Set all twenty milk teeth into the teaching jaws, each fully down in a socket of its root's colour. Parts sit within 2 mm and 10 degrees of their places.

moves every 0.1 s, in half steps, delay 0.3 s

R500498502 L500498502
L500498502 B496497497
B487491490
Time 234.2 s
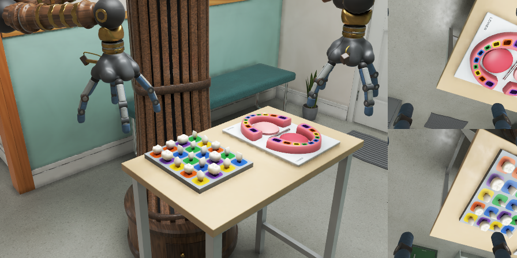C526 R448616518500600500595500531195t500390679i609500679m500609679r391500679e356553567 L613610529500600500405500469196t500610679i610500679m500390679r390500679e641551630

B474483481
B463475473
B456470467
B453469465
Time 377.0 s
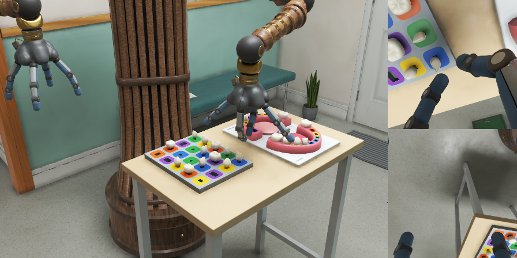C526 R378616561500600500599500514195t500390679i609500679m500609679r391500679e300553630 L541648542500600500549500587022t500521679i645500658m500479678r354500658e598555630

L403498480500516502500e433506446
L403500480500518502500e431506448
L403500480498516500500e427506451
L405502480498516500500e426506455
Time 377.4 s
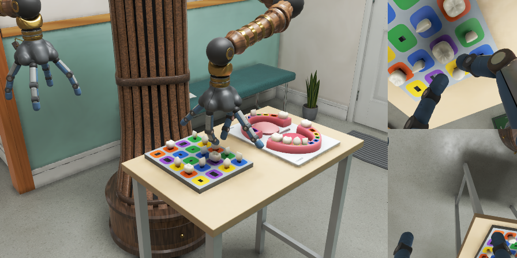C526 R378616561500600500599500514195t500390679i609500679m500609679r391500679e300553630 L516648536500600501561499579022t500521679i646500658m500479678r357500660e582556615

L413510483498516500500e426508459
L426516485498516500500e431512466
L450520490498514502500e449514478
L473520495498510502500
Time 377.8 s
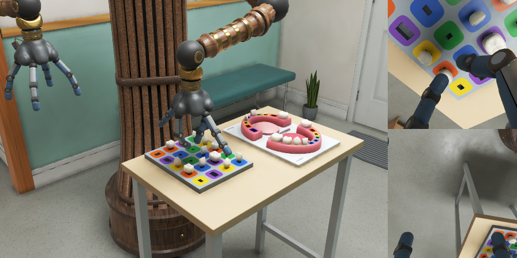C526 R378616561500600500599500514195t500390679i609500679m500609679r391500679e300553630 L498648532500600500569499572022t500521679i646500658m500479678r356500660e570556607

L492512501498506502500
L500504502
L502500502500500500500
hold
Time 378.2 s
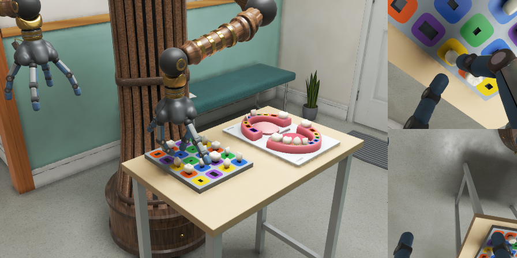C526 R378616561500600500599500514195t500390679i609500679m500609679r391500679e300553630 L487653529500600500576500565022t500521679i646500658m500479678r356500660e560559602

hold
L502518504
L502536504
L502538504
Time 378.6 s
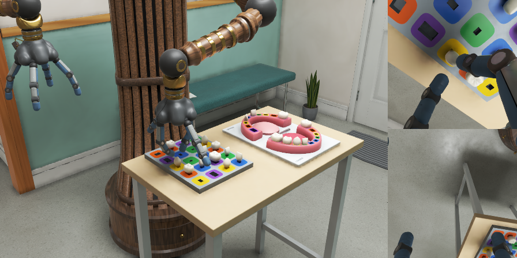C526 R378616561500600500599500514195t500390679i609500679m500609679r391500679e300553630 L488653529500600500576500565022t500521679i646500658m500479678r356500660e559559602

L502528502
L500514502
hold
hold
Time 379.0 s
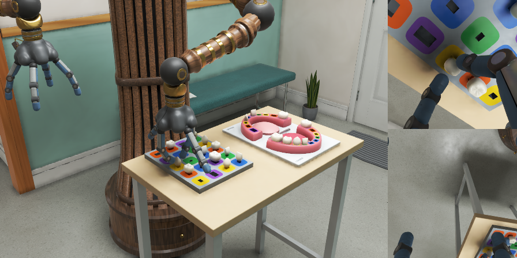C526 R378616561500600500599500514195t500390679i609500679m500609679r391500679e300553630 L488660529500600500576500565022t500521679i646500658m500479678r356500660e558562602

hold
L502500502t500497500m500502500r498500498
L502502502t500495500m500504500
Lt500495500
Lt500495500m500504500r497500497
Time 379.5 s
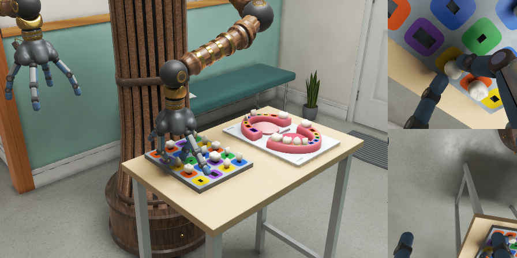C526 R378616561500600500599500514195t500390679i609500679m500609679r391500679e300553630 L488662529500600500576500565022t500521679i646500658m500479678r356500660e557563603

Lt500498499m500502499
L502498502t500495496i496500503m500508495r499500499
L502490502t500491494i493500506m500513492r503500502e498492496
L500478502t500490494i492500506m500514492r506500505e499484494
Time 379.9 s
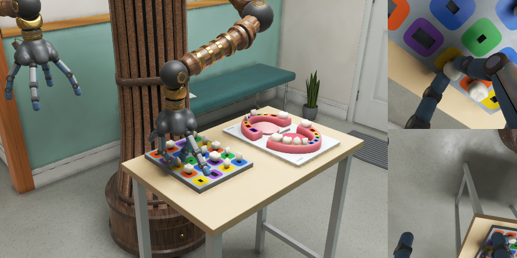C526 R378616561500600500599500514195t500390679i609500679m500609679r391500679e300553630 L488662529500600500576500565015t500516680i646500658m500481679r358500661e557564603

L502456504500496500500i492500506r507500505
L505436507500492500500i492500506r505500504
L521424522500488500500i492500505r504500503
L537426540500486500500i492500505r506500504e555466517
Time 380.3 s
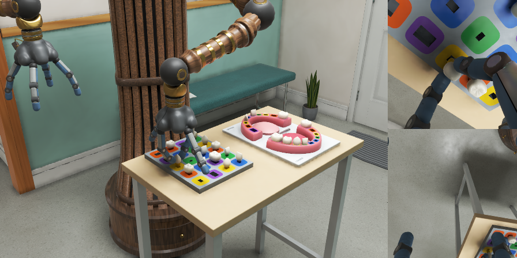C526 R378616561500600500599500514195t500390679i609500679m500609679r391500679e300553630 L488657529500600500575500566013t500516678i637500664m500483678r365500667e559560602

L555444556500486500500i492500505r503500502e570474531
L567466570502486502500i492500505e578488545
L574484575502486502500i491500505r501500501e579498553
L576494575502486500500i491500504e576504559
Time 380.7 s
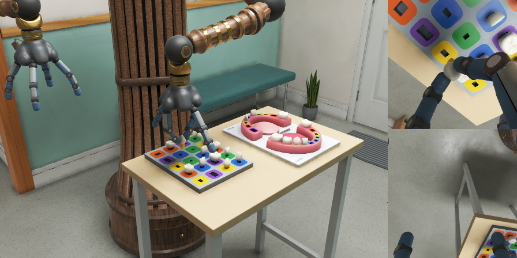C526 R378616561500600500599500514195t500390679i609500679m500609679r391500679e300553630 L495642537501600499569500573013t500516678i628500670m500483678r371500671e572554607

L574500577502486500500e570506562
L574500577502486500500i496500502r499500499e569502566
L574502577502486500500e565500568
L574502577502486500500
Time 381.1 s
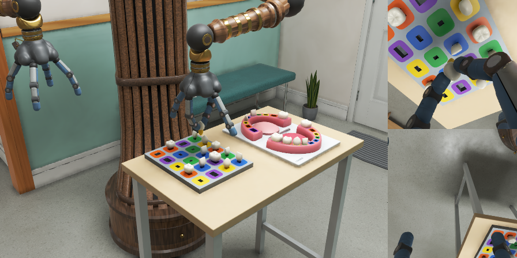C526 R378616561500600500599500514195t500390679i609500679m500609679r391500679e300553630 L511640553500600499560501580013t500516678i618500676m500483678r372500672e590553621

L576500577502486500500r503500502
L574500577502486500500
L572500576502486500500e551498582
L572500576502486500500e547494585
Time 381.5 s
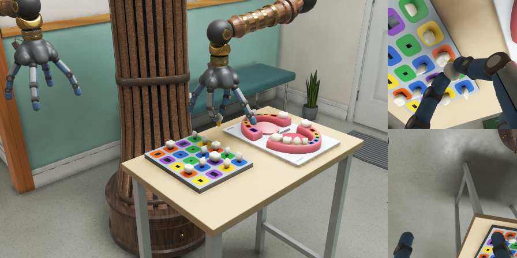C526 R378616561500600500599500514195t500390679i609500679m500609679r391500679e300553630 L525640568500600499552501585013t500516678i616500677m500483678r371500671e601553634

L574500575502486500500t500491495r499500499e546490591
L574500575502484500500e540490594
L574500575502484500500e537488598
L572498576502486500500r502500501
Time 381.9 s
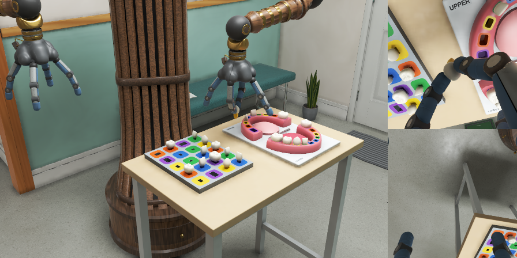C526 R378616561500600500599500514195t500390679i609500679m500609679r391500679e300553630 L543640586500600499541501591013t500516678i616500677m500483678r375500673e616552660

L572500576502486500500r504500502
L570502574502486500500
L565504568502486500500r504500502
L556508559500486500500e506488578
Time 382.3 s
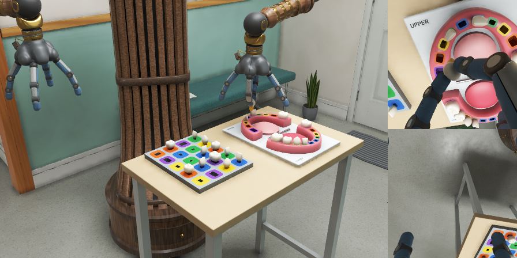C526 R378616561500600500599500514195t500390679i609500679m500609679r391500679e300553630 L559640603500600499531501595013t500516678i616500677m500483678r376500673e623550684

L541512541500488500500r503500501
L523514525502492500500
L510510513502496498500r503500501
Lr504500502
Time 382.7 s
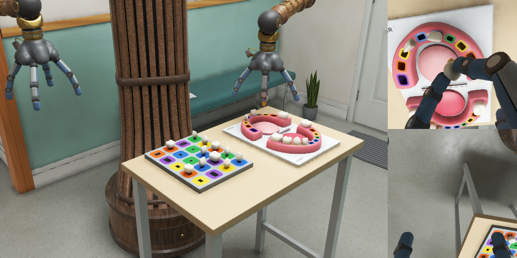C526 R378616561500600500599500514195t500390679i609500679m500609679r391500679e300553630 L571642616499600499521501598013t500516678i616500677m500483678r380500675e625548703

hold
hold
hold
hold
